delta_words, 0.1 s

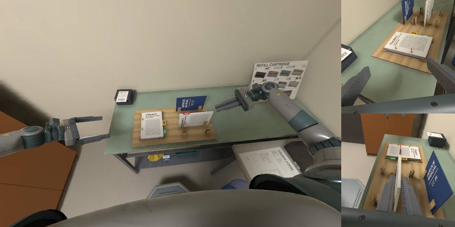R 279 544 446, -88 47 -8, -8 2 100, 15. L -370 571 337, 69 53 50, 59 0 -81, 128. Base. Head -8 53. Camera 736, 0 80 60, 100 0 0

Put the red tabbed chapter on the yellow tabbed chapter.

R right 9 down 16 away 6 tipaway 2 ccw 2 tipright 2 L right 0 tipaway 0 B500500500
